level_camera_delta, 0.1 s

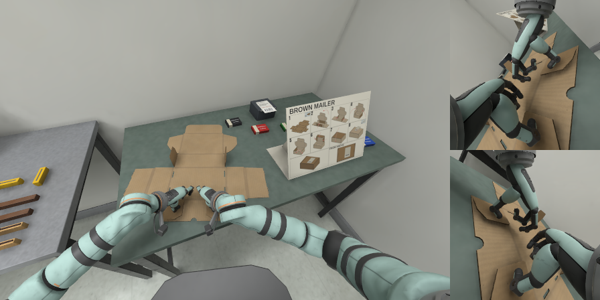R -67 578 271, -13 98 16, -61 -21 76, 29, tips 12 10 91, 13 68 91, 5 37 62. L -144 578 270, 12 98 16, -59 20 -78, 30, tips 12 -10 91, 13 -68 91, 5 -36 62. Base. Head -5 42. Camera 593, 1 74 68, 100 -1 0

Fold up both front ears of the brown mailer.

R506491502500498500501t500500500i500500500m501500500 L494490502500502500499t500500499i500500500m499500500 B500500500
